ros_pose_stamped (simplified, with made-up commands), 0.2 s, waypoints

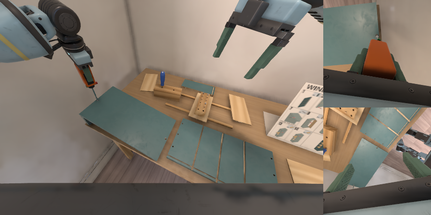R 462 -189 423, -6 17 -98, -94 -35 0, 108. L 596 330 293, 10 21 -97, 69 69 22, 42. Base. Head 0 50. Camera 183 0 565, 64 0 -77, 0 -100 0
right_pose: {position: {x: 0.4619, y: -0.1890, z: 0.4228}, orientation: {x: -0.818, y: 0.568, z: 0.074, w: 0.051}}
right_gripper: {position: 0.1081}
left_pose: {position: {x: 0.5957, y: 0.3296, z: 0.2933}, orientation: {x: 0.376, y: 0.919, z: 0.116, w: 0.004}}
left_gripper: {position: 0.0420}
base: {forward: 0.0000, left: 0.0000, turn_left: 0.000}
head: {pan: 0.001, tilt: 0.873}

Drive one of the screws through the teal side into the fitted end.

right_pose: {position: {x: 0.4617, y: -0.1891, z: 0.4229}, orientation: {x: -0.818, y: 0.568, z: 0.074, w: 0.051}}
left_pose: {position: {x: 0.5957, y: 0.3316, z: 0.2873}, orientation: {x: 0.376, y: 0.919, z: 0.116, w: 0.004}}
left_gripper: {position: 0.0326}
base: {forward: 0.0000, left: 0.0001, turn_left: 0.000}
